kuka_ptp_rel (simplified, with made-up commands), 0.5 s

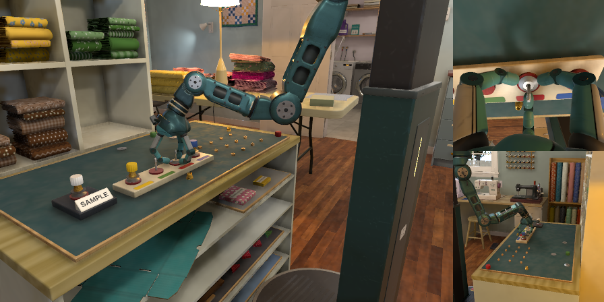R joints -41 14 98 16 -75 157, 390 309 811, 0 0 -100, -42 -91 0, 35, tips 0 -26 136, 22 12 136, -22 13 136. Torso joints 664. Base. Camera -338 844 1145, 66 -68 -32, -72 -69 -1

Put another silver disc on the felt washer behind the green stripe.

PTP_REL {A1 1.53, A2 2.06, A3 5.78, A4 -0.77, A5 -6.87, A6 2.47}
GRIP(68.1)
SET_thumb({thumb_x 0.0, thumb_y -15.9, thumb_z 15.2})
SET_index({index_x 14.8, index_y 8.8, index_z 15.3})
SET_middle({middle_x -15.0, middle_y 9.1, middle_z 15.4})
